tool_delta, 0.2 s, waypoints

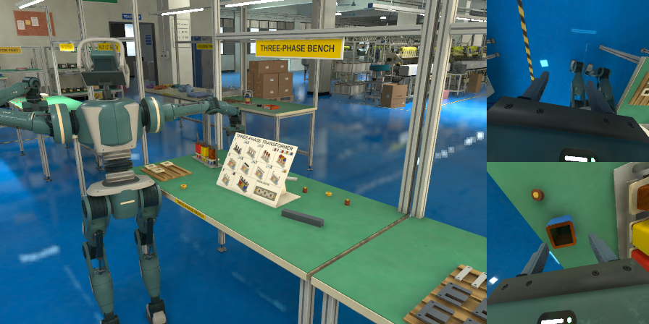R -53 603 2266, -1 100 0, -90 -1 -43, 77. L -1031 382 1820, 0 100 0, 86 0 52, 71. Base. Camera 1506, 0 30 95, 100 0 0

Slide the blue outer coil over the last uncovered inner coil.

R502488505502500501500 L500500500 B500500500
